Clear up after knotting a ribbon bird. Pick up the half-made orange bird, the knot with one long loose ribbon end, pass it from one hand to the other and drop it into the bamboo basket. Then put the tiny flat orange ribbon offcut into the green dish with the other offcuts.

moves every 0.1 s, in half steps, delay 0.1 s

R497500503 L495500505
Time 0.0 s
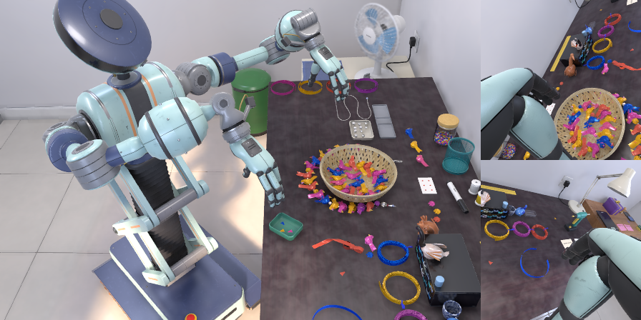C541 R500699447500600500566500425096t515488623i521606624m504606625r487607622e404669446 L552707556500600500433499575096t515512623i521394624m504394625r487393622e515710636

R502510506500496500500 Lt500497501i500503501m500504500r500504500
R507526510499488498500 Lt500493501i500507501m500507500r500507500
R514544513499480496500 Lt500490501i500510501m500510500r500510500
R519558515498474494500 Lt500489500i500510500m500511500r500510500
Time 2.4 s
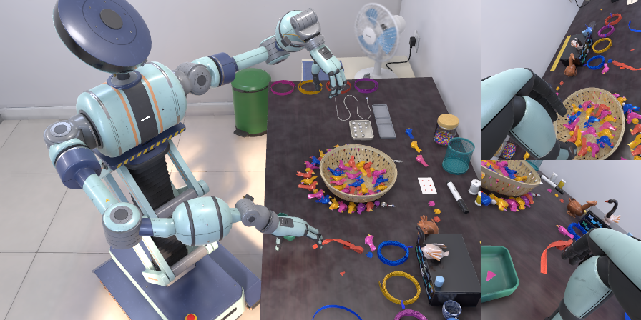C541 R523774463517598502598483508096t515488623i521606624m504606625r487607622e410718443 L552706555500600501433499575039t515480624i521426625m504426626r488426622e515710636

R495498504
hold
L493500506
hold
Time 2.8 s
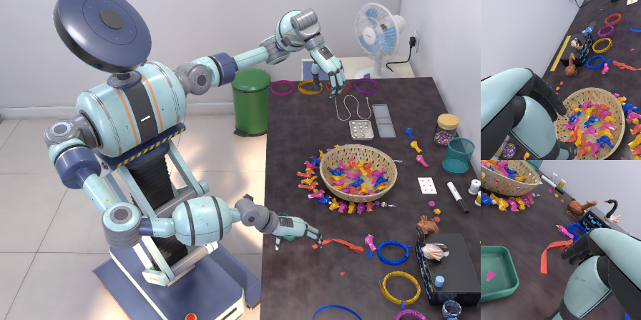C541 R522774463517598502598483508096t515488623i521606624m504606625r487607622e410718442 L552706555500600501433499575039t515480624i521426625m504426626r488426622e515710636

hold
hold
Rt507504501i500503499m500501500
Rt537527501i501509496m500509499r500504499
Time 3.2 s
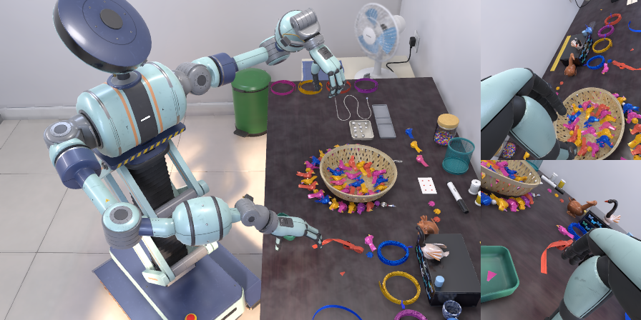C541 R522774463517598502598483508096t516489623i521606624m504606625r487607622e409718442 L552706556500600501433499575039t515480624i521426625m504426626r488426622e515710636

Rt558557487i503525486m500522495r499513495
Rt551582467i505530479m500539482r496528485
Rt511588453i505530475m500536479r495531480
Rt486562463i503516485
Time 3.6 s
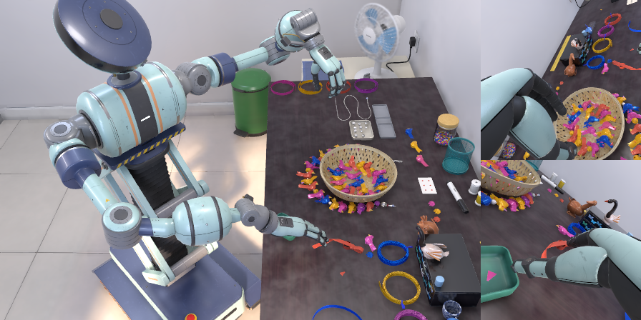C541 R522774463517598502598483508065t579554604i525631610m504638615r485627613e409718442 L552706556500600501433499575039t515480624i521426625m504426626r488426622e515710636

Ri501505495r499509492
Rt488510495i501502498m501499501
Rt495498506i501492507m501474517r501487510
Rt491490513i502482514m501418517r503443521
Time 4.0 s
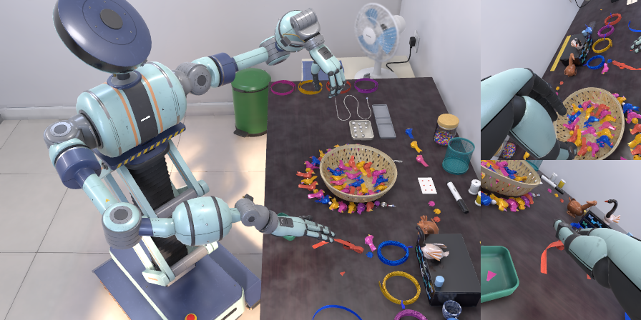C541 R522774463517598502598483508027t559600578i527639602m504646610r483640603e409718442 L552706556500600501433499575039t515480624i521426625m504426626r488426622e515710636

Rt483483516i502473518m501394476r506403494
Rt477482511m501421445r506412454
Rt483489505i501487506m501468445r504453439
Rt490495501i500494503
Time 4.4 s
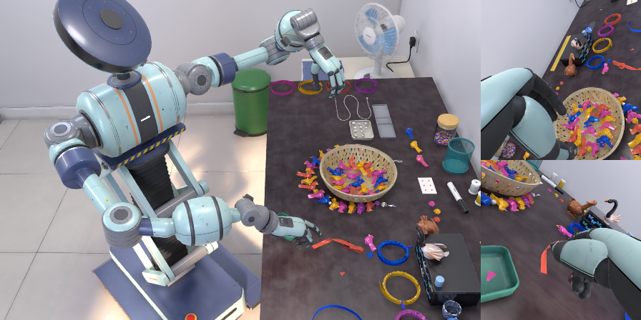C541 R522774463517598502598483508000t538583594i529614620m505541580r489538585e409718442 L552706556500600501433499575039t515480624i521426625m504426626r488426622e515710636

Rt496497501i500497501m500500492
Rt499497501m500500497r500501496
R497510503
R497526505
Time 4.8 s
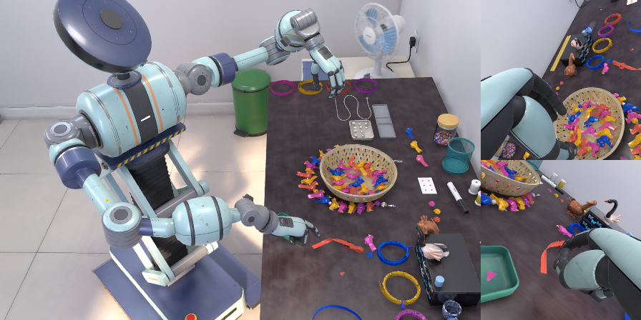C541 R522775463517598502598482508000t533579595i529609621m506540564r490537559e409718442 L552706556500600501433499575039t515480624i521426625m504426626r488426622e515710636

R498538507
R499542504
R497538505
R497526505
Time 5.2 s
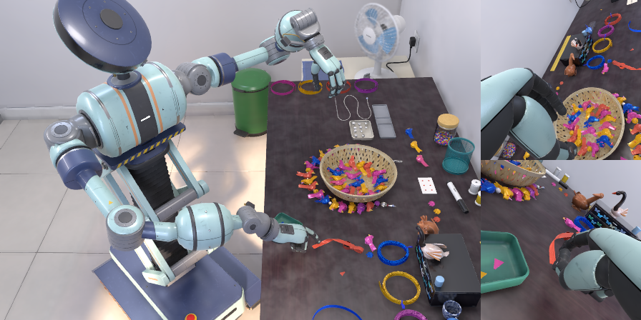C541 R523784463517598502598483509000t533578595i529609621m506540564r490538559e410723445 L552706556500600501433499575039t515480624i521426625m504426626r488426622e515710636

R495516504
R495510504
R495506504
R495506504
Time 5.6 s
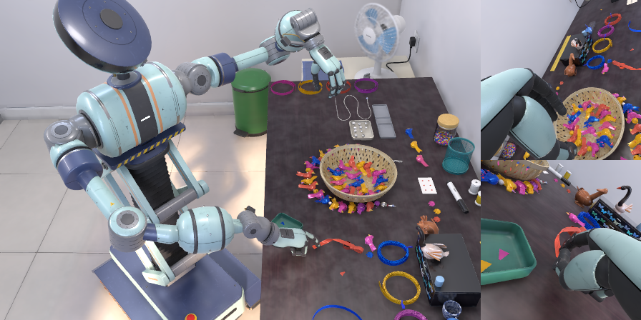C541 R523787463518598502598482508000t533578595i529610621m506540564r490538559e411725445 L552706556500600501433499575039t515480624i521426625m504426626r488426622e515710636

R495506504
Ri500499501
hold
R495504504499500502500
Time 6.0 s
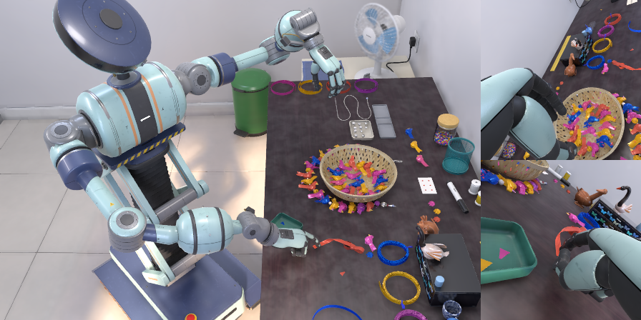C541 R523787463518598502598481508000t533578595i529611621m506540564r490538559e410725445 L552706556500600501433499575039t515480624i521426625m504426626r488426622e515710636

Ri499497501
R488504501
R477506498i499497502
R462504492i499496502
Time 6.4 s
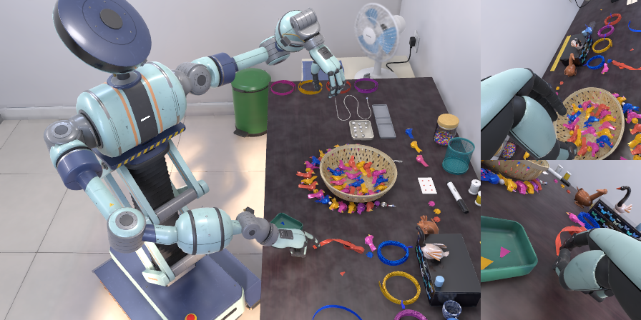C541 R521787463518598502598481509000t533578595i529613620m506540564r490538559e409725444 L552706556500600501433499575039t515480624i521426625m504426626r488426622e515710636

R449504487i499494503
R441504483i499493503
R439504482i499492503
R441504483
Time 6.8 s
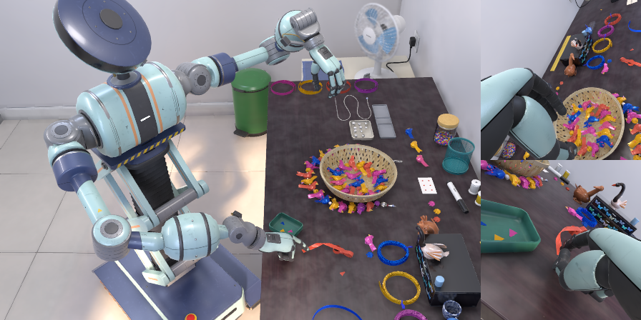C541 R511787459519598502598481509000t533578595i529612621m506540564r490538559e399725437 L552706556500600501434499575039t515480624i521426625m504426626r488426622e515710636

R444506487
R451506489i500493502
R458506491
R467506493
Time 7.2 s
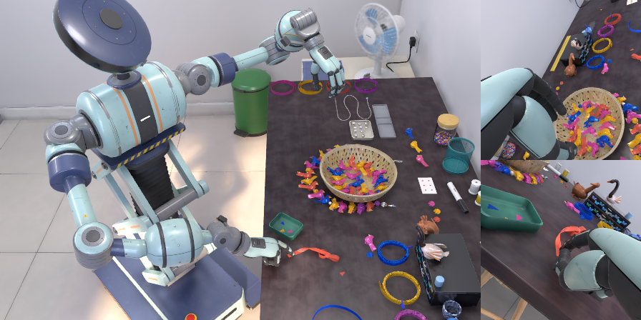C541 R501787456519598502598481509000t533578595i529610621m506540564r490538559e389725433 L552706556500600501434499575039t515480624i521426625m504426626r488426622e515710636

R474506495
R481502497i499493502
R490498501
R495494504
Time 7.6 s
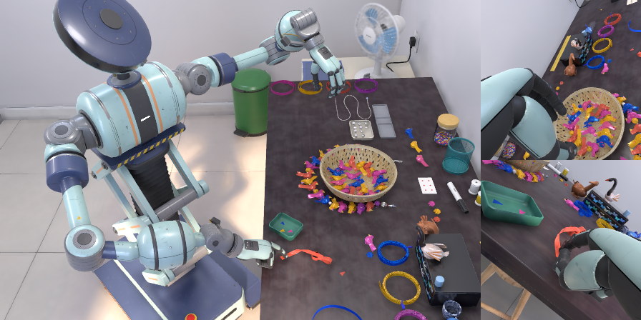C541 R498787455518598502598481508000t533578595i529608622m506540564r490538559e387725432 L552706556500600501433499575039t515480624i521426625m504426626r488426622e515710636

R497492503
R497480503i500498500
R497466503i500502499
R497454505i500505499
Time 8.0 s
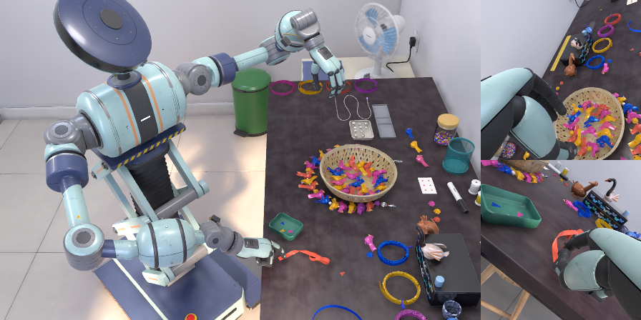C541 R498783454517598502598482509000t533578595i528604623m506540564r490538559e387722431 L552706555500600501433499575039t515480624i521426625m504426626r488426622e515710636

R497452505i500505499
R497458505
R497468503
R497480503i500501500
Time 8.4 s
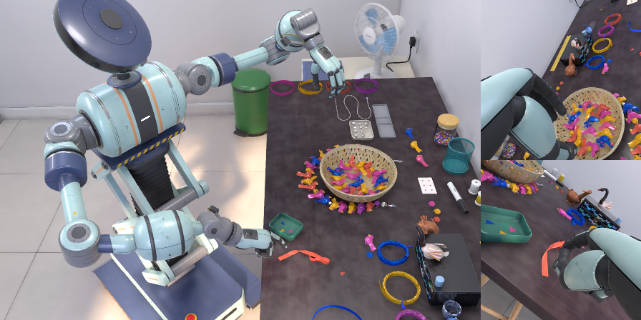C541 R498775455517598501598483509000t533578595i528609622m506540564r490538559e386718430 L552706556500600501433499575039t515480624i521426625m504426626r488426622e515710636

hold
hold
hold
hold
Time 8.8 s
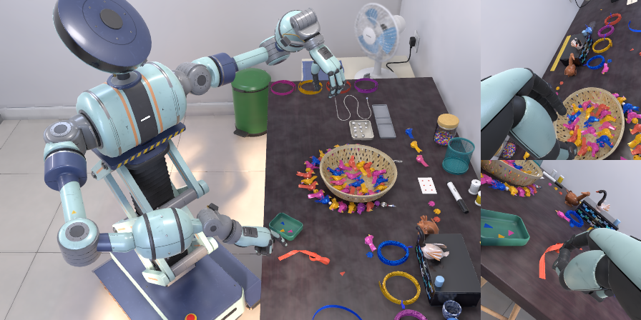C541 R498773454517598501598483509000t533578595i528610622m506540564r490538559e386717430 L552706556500600501433499575039t515480624i521426625m504426626r488426622e515710636

R497498505
R495498505
R495498505
hold
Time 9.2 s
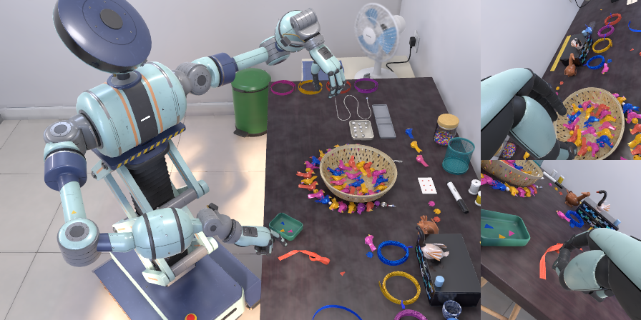C541 R498773455517598501598483509000t533578595i528610622m506540564r490538559e386717430 L552706556500600501433499575039t515480624i521426625m504426626r488426622e515710636

hold
hold
Rt499492509i498499500m500500501
Rt496470524i493498501m500501504r500500501
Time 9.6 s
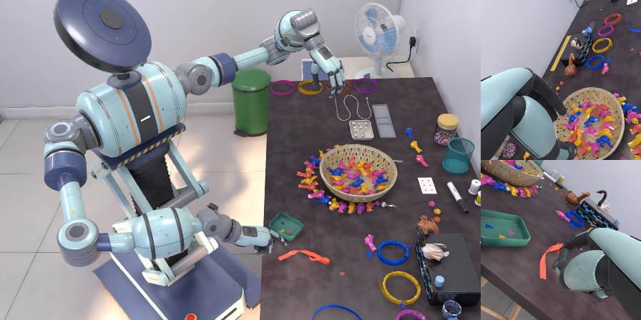C541 R498773455517598501598483509000t533577596i528610622m506540564r490538559e386717430 L552706556500600501433499575039t515480624i521426625m504426626r488426622e515710636

Rt490433531i490497502m500502507r500501504
Rt486424520i490497502m501501506r500501505
Rt487446507i493497501m501502505
Rt491467496m500502504r500502504
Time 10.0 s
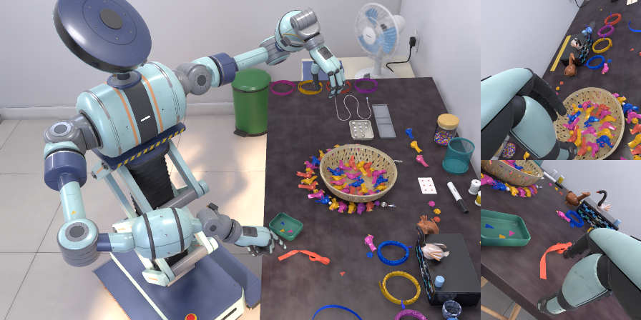C541 R498773455517598501598483509056t520503627i516607624m506541571r490539563e386717430 L552706556500600501433499575039t515480624i521426625m504426626r488426622e515710636

Rt495485496
hold
hold
hold
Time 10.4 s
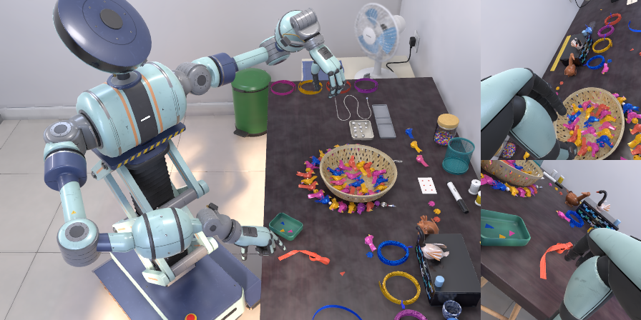C541 R498773455517598501598483509071t515488623i515606624m506543574r490540566e386717430 L552706556500600501433499575039t515480624i521426625m504426626r488426622e515710636

hold
hold
R505498505496496499500t500509502i500492502
R516498506489494499500t500512502i500488502
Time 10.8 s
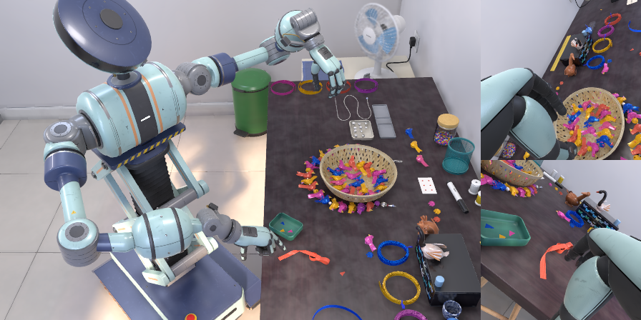C541 R498773455517598501598483509071t515488623i515606624m506543574r490540566e386717430 L552706556500600501433499575039t515480624i521426625m504426626r488426622e515710636

R524498506485490498500t500514501i500486501
R529498506481488499500t500511497i500488495 L497500505
R535496507479486498500t500510490i500490489
R540496508476486496500t500510486i500491485e552484523
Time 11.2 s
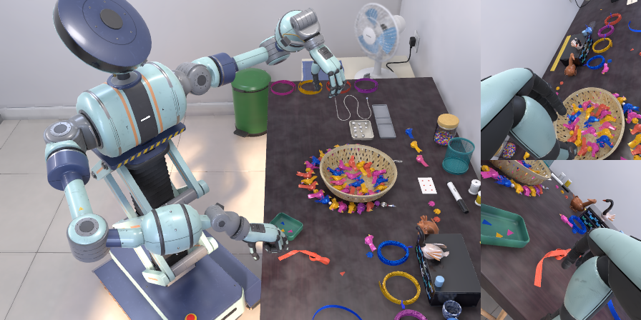C541 R505773455519598489596483521043t515506621i515585621m506543574r490540566e394715433 L552706555500600501433499575039t515480624i521426625m504426626r488426622e515710636

R540496508476484496500t501510486i501491487e557474525
R540496508477484498500t500505492i500496493e556466528
R539496506477484498500t500501497i500501500e554468530
R537498506477486498500t499502498i500499499e553482533
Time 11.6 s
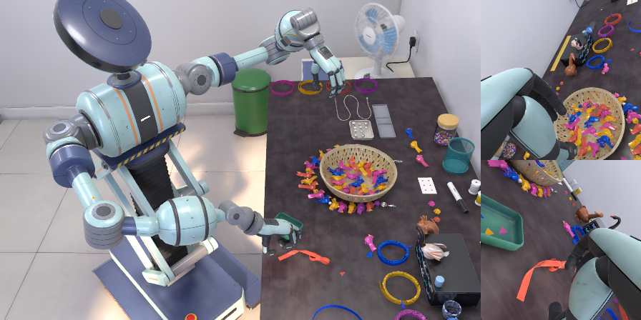C541 R514772455523594476593486533030t516515608i516578608m506543574r490540566e402709436 L552706556500600501433499575039t515480624i521426625m504426626r488426622e515710636

R538498508476484496500t500502498e556474536
R536500509476484496500e558460544
R534498509477486498500e560460550
R532498510477486498500e559460556
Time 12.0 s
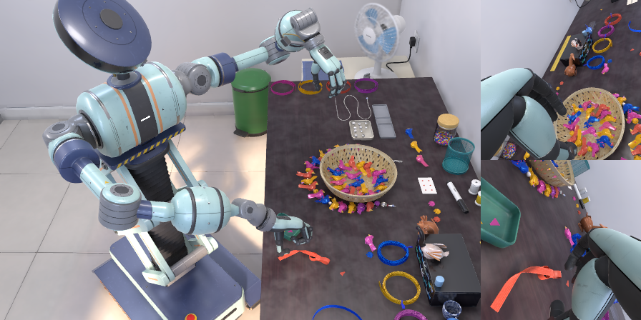C541 R523772456528589463588491546028t516517607i516577607m506543574r490540566e412701443 L552706555500600501433499575039t515480624i521426625m504426626r488426622e515710636

R527500507479486498500e553470554
R523502506483488499500e548484551
R517508508485490500500e543494548
R510510507487492499500e534502540
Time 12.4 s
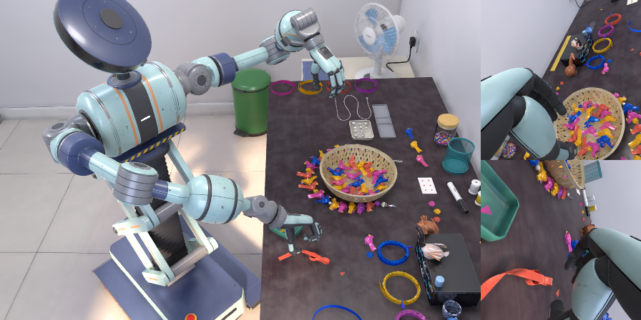C541 R531772456534582453583499556028t516517606i516577607m506543574r490540566e423691455 L552706555500600501433499575039t515480624i521426625m504426626r488426622e515710636

R502516508491494498500e525512528
R496518507e518520518
R490514507498500501500e511522509
hold
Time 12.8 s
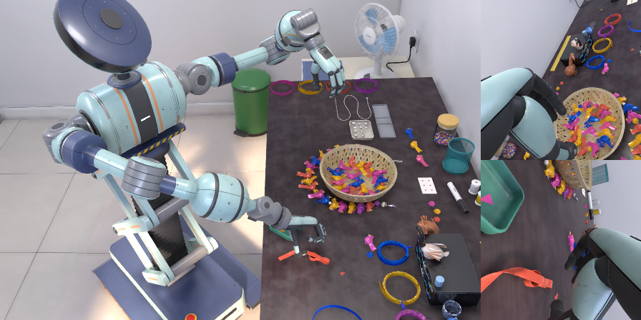C541 R534775456535579450581500559028t516517606i516577607m506543574r490540566e426693458 L552706555500600501433499575039t515480624i521426625m504426626r488426622e515710636

hold
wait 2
R488502508
hold
R490500507
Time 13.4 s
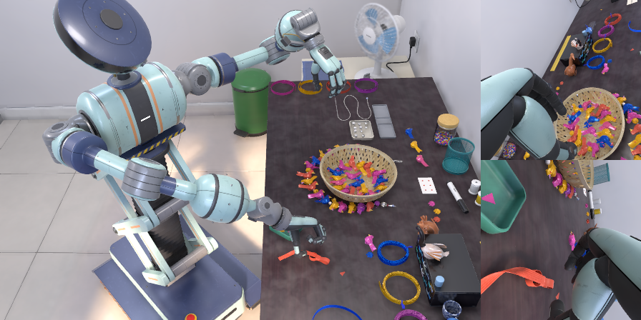C541 R534775456535579450581501559028t516517606i516577607m506543574r490540566e426693458 L552706555500600501433499575039t515480624i521426625m504426626r488426622e515710636

hold
R487500506
hold
hold
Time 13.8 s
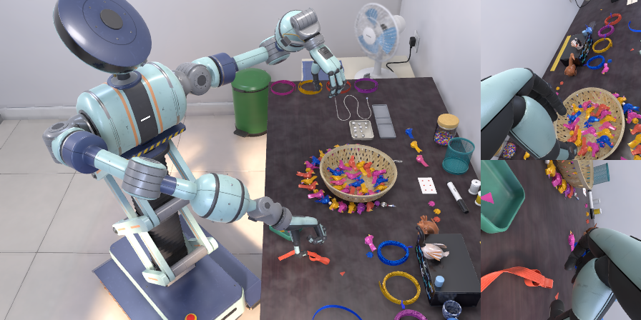C541 R534775455535579450581501559028t516517606i516577607m506543574r490540566e426693458 L552706556500600501433499575039t515480624i521426625m504426626r488426622e515710636

R488520510
R489538511
R489544511e509558502
R488540508
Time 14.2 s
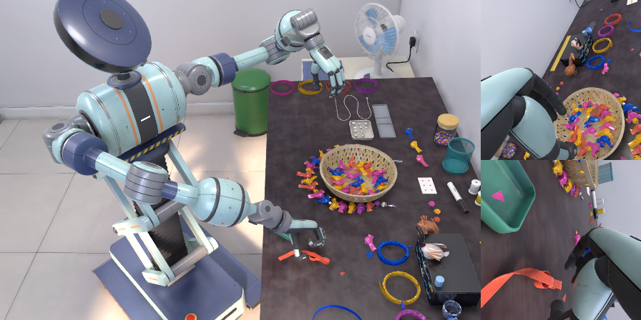C541 R534780456535579450581501559028t516517606i516577607m506543574r490540566e426697458 L552706556500600501433499575039t515480624i521426625m504426626r488426622e515710636

R487532506
R490524507
R490512507
hold
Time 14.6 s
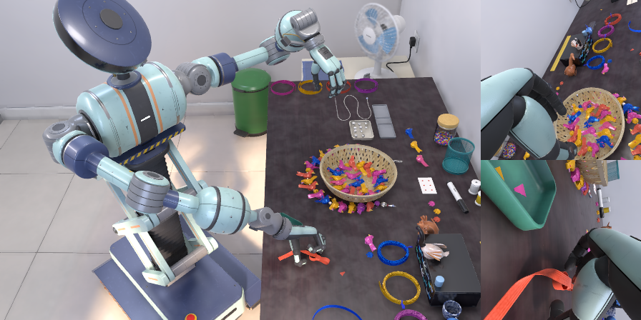C541 R534786456535579450581501559028t516517606i516577607m506543574r490540566e426704457 L552706556500600501433499575039t515480624i521426625m504426626r488426622e515710636

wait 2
Rt501503500i501497500
Rt501505500i501495500
hold
Rt500503500i500495500
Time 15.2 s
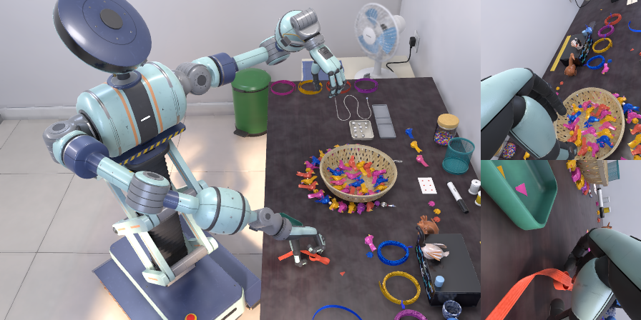C541 R534786456535579450581501559023t517520606i517573607m506543574r490540566e426704457 L552706556500600501433499575039t515480624i521426625m504426626r488426622e515710636

Rt500502500i500495500
Ri500495500
Rt500501500i500495500
Rt501503500i501495500
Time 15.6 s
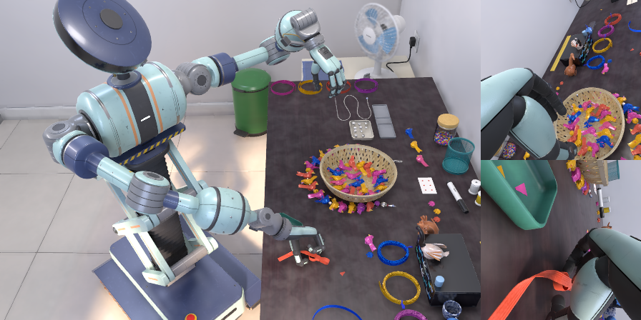C541 R534786456535579450581501559018t517523607i517568608m506543574r490540566e426704457 L552706556500600501433499575039t515480624i521426625m504426626r488426622e515710636

Rt501504500i501495500
Rt501504500i501495500
Rt500504500i500495500
Rt500500499i500499500
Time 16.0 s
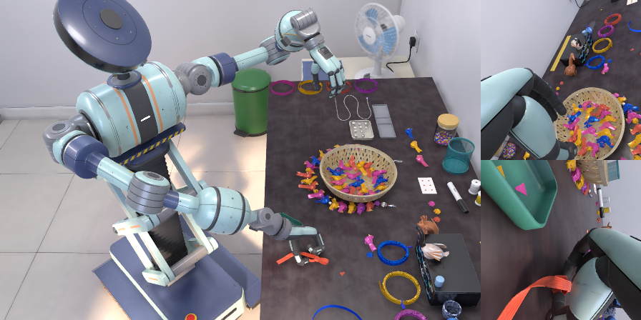C541 R534786456535579450581501559011t517527607i518562608m506543574r490540566e426704457 L552706556500600501433499575039t515480624i521426625m504426626r488426622e515710636

Rt500501499i500498499m500500499r500500499
Rt500503498i500497497m500500497r500500497
R488492508 L494500500498500501500
R488476508502502499500t500504499i501496498m500500497r500500497 L490502493497500503500
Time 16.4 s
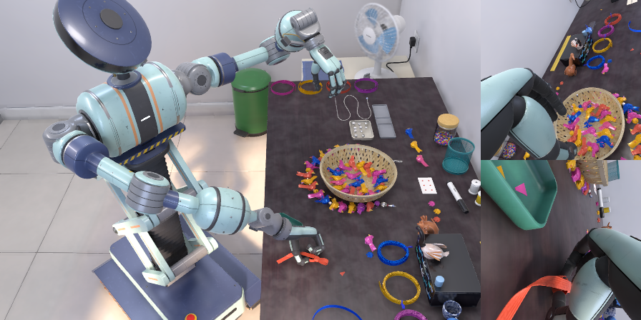C541 R534786456535579450581501559010t517528606i518562607m506543572r490540564e426704457 L552706555500600500433499575039t515480624i521426625m504426626r488426622e515710636

R487460506506506500500i501495499m500500497r500500497 L487502483493498506500
R485450506515512500500m500500497 L485502477491496507500
R484446509523518500500t500501499m500500497r500500497 L482504474490496507500
R481450507527520501500e490488488 L481506468488496510500
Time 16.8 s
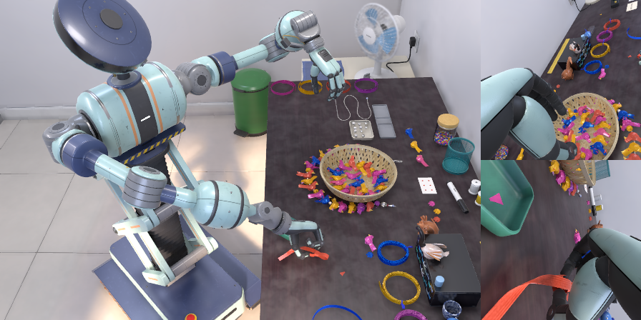C541 R533776456533583454585496553008t518529606i518562608m506543568r490540561e424696455 L550707550495600496432500573039t515480624i521426625m504426626r488426622e515706637

R483456505529522500500m500500497r500501498e482502482 L479506462486496510500
R483460505529522500500e484516480 L478504460484494511500
R485462504530522502500 L478504460485494513500
R485464504530522502500m500501499r500501499 L478506460485494513500e493426496
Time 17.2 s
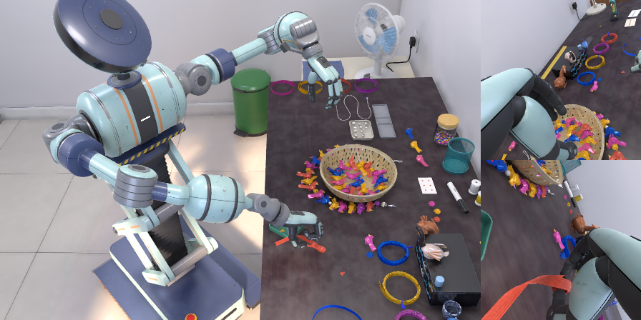C541 R531768457527590467591487538009t518529606i518562608m506543565r490541559e421694451 L547707541489598487429502571039t515480624i521426625m504426626r488426622e514699638

R485462506529522500500 L480504458484494511500
R485464504530520502500 L480504458484494511500
R486466502530520502500 L477504457485494513500
R485466500530520502500 L479504456485494513500
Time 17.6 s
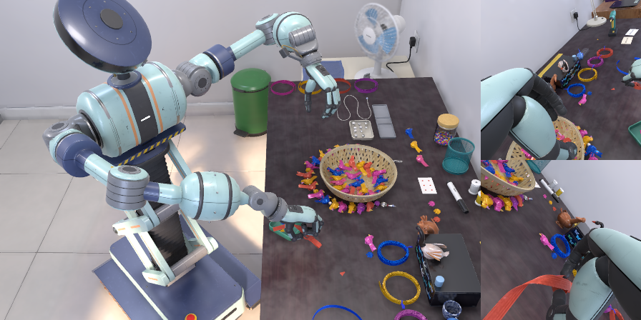C541 R529760457520597487597482517009t518529606i518562608m506544564r490542558e416691448 L542709529480595474425503567039t515480624i521426625m504426626r488426622e513687637

R484466502532520503500 L480504458484494511500
R484468502532520503500 L480504458484494511500
R486468502530518504500 L480504458485494513500
R486468502531518506500 L479504456485494513500
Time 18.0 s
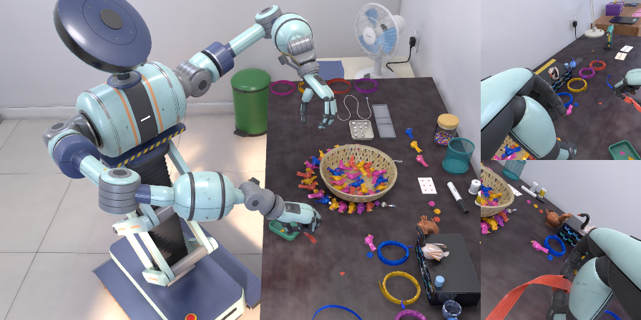C541 R526753457518598507598483498009t518529606i518562608m506544564r490542558e412690445 L538710518473589463422503563039t515480624i521426625m504426626r488426622e513679633

R484470502533518505500 L479504456484494511500
R484470502532516503500 L480504458484494511500
R484468500531516506500 L482504457485494513500
R484468502531516506500 L481504455485494513500
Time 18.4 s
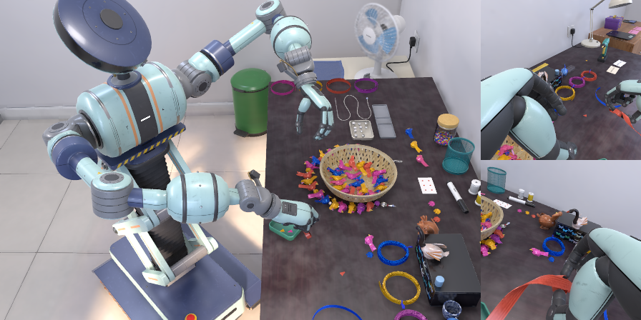C541 R524747458516594529598489481009t518529606i518562608m506544564r490542558e409691442 L534711506467582452419503559039t515480624i521426625m504426626r488426622e514673628

R484470502533516505500 L481504455484494511500
R484472502533514505500 L479506454484494511500
R484472500533514505500 L479506456484494511500
R484470500535514507500 L479506454485494513500
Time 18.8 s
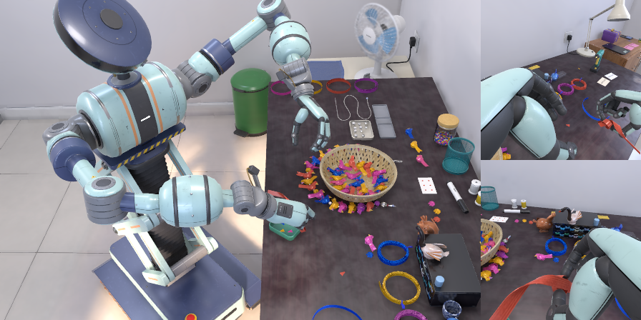C541 R521741458516587547595498470009t518529606i518562608m506544564r490542558e406692440 L530712497463574443417502556039t515480624i521426625m504426626r488426622e515668622

R482470503535512507500 L477506455487494512500
R482472501535510507500 L477508455488494510500
R482472503535510505500 L477510457488494510500
R482470503535508505500 L480512458488494510500
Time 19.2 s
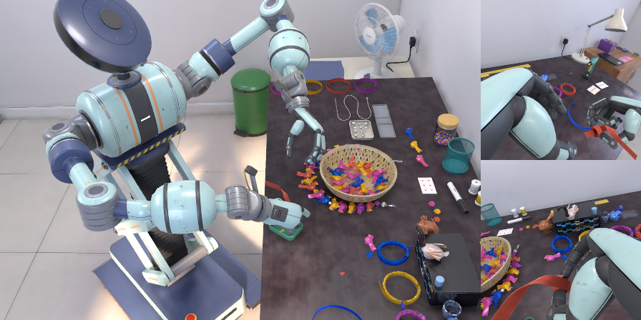C541 R518734459517572567592512463009t518529606i518562608m506544564r490542558e403694437 L525713485460565435415500553039t515480624i521426625m504426626r488426622e517665613

R482470503535506507500e502524501 L483512463490496507500
R482472503535508507500e504520501 L483512468493496506500
R482470503535508505500 L484512471495498504500
R480472504532506503500 L485512475496498501500
